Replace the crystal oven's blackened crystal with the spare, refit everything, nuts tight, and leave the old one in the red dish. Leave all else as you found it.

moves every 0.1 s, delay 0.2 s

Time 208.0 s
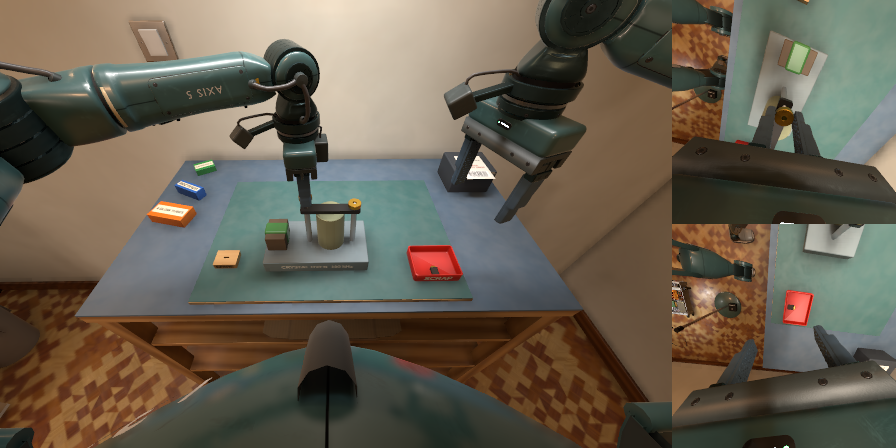C547 R555560321500600499463500593080e619525286 L488579344501600499487501599025e422526308 E499546

hold
hold
hold
R500501500
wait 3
L501501500
L501502500
L500503500
L500505500
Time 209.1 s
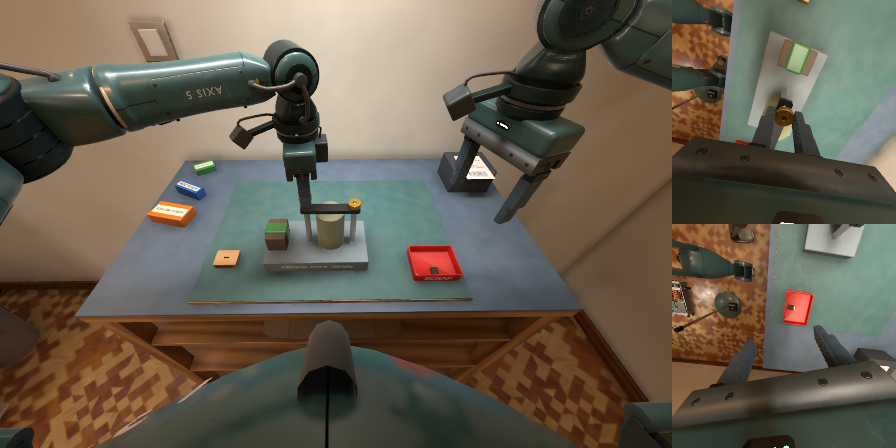C547 R555561321500600499463501593080e618525286 L488579344501600499487501599025e422526308 E499546

L500506500
L500506500500499500500
L500505500500494500500
L499505500500490500500
L499502500500495500500
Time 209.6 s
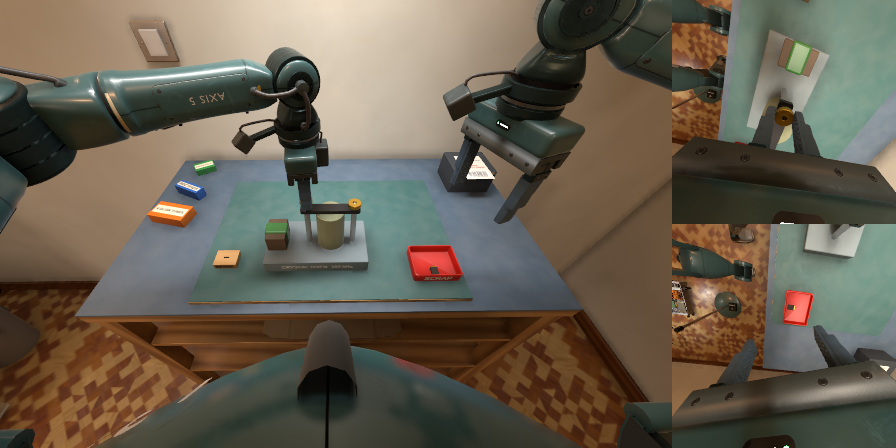C547 R555561322500600499463500593080e619525286 L488581345501600499487501599025e422527308 E499546

L500501500500505500500
L500501500500527500500
L500501500500549500500
L500501501500560500500e500501500
L500501501500561500500
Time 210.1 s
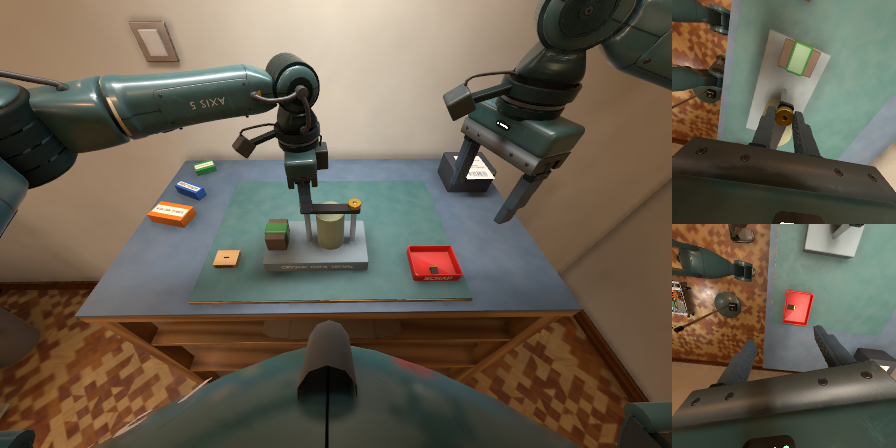C547 R555561322500600499463500593080e618525286 L488582344501600499495501600024e422528308 E499546

L500501501501561500500
L500501501501561499500
L500501501500560499500
L500501501500560499500
L500501501501560499500
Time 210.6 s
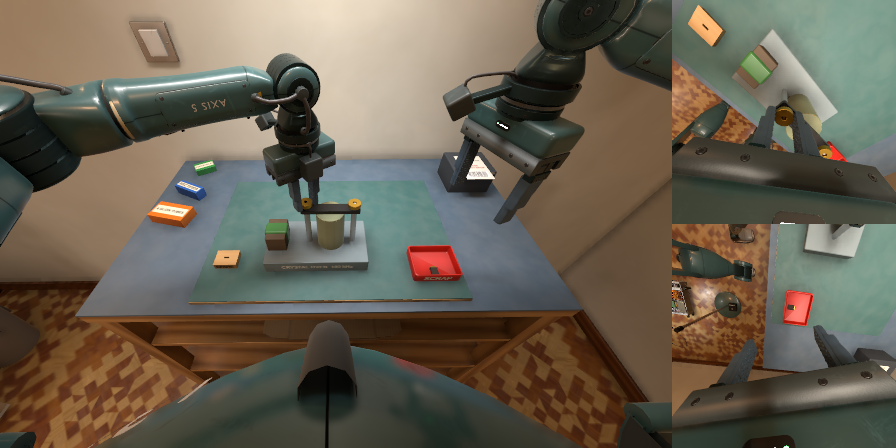C547 R555561322500600499463500593080e618525286 L487582344501600499588500548024e422529308 E499546

L501501501501561499500
L501501501500561499500
L501500501500561500500
L501500501500560499500
L501500501500560499500
